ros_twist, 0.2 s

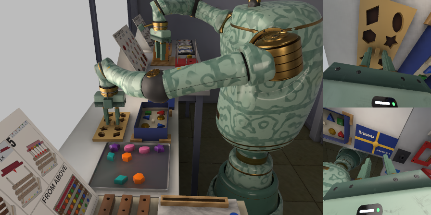R 380 -281 1072, 0 0 -100, 50 -87 0, 36. L 560 -1 885, 0 0 -100, -100 -2 0, 29. Base. Camera 332 873 1367, 4 -90 -43, -100 -3 -1

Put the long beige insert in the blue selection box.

right_twist: {linear: {x: 0.000, y: 0.000, z: 0.000}, angular: {x: 0.00, y: 0.00, z: 0.00}}
right_gripper: {position: 0.036}
left_twist: {linear: {x: -0.003, y: 0.000, z: 0.001}, angular: {x: 0.00, y: 0.00, z: 0.00}}
left_gripper: {position: 0.029}
cmd_vel: {linear: {x: 0.000, y: 0.000}, angular: {z: 0.00}}
